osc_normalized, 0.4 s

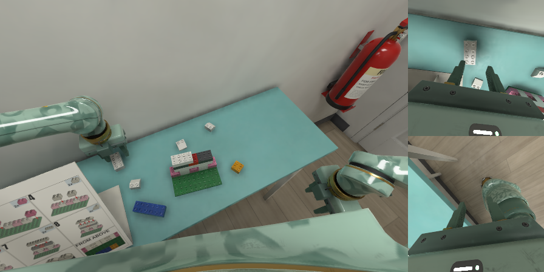R 202 -343 72, 1 1 -100, -100 3 -1, 48. L 433 229 71, 0 1 -100, 22 -98 0, 48. Base. Head -9 57. Camera 116 -10 620, 53 -8 -84, -15 -99 0

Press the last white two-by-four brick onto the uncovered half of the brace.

[0.000, 0.000, 0.000, 0.000, 0.000, 0.000, 0.12, 0.029, 0.099, -0.104, -0.006, -0.006, 0.217, 0.12, 0.000, 0.000, 0.000, 0.000, 0.000]
